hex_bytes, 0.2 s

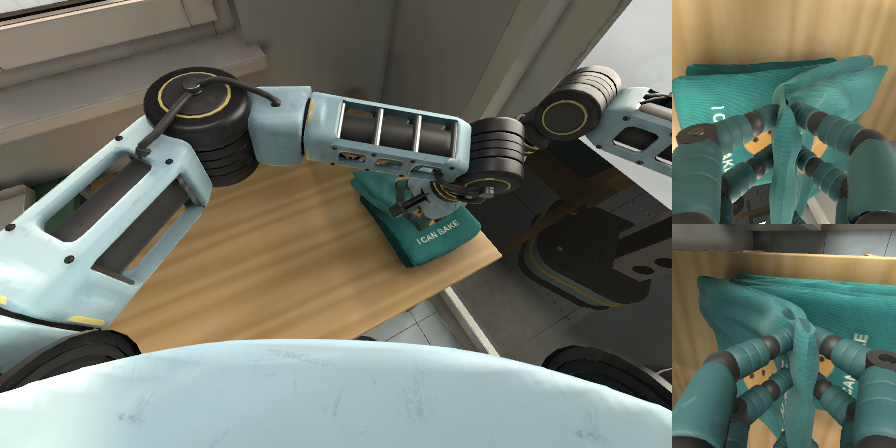R 257 428 346, -20 94 26, 45 33 -83, 2, tips 18 3 127, 19 21 129, -19 20 131, -19 2 129. L 147 434 273, -11 94 31, -45 -33 83, 1, tips 19 10 128, 19 -7 126, -19 -9 128, -19 11 128. Base. Camera 580, 0 88 47, 100 0 0

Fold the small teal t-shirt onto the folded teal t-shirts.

8098BA8447E27FB801FFF80080080080080080080080080080080080080074B84982D7FD81AFFF800800800800800800800800800800800800800800800
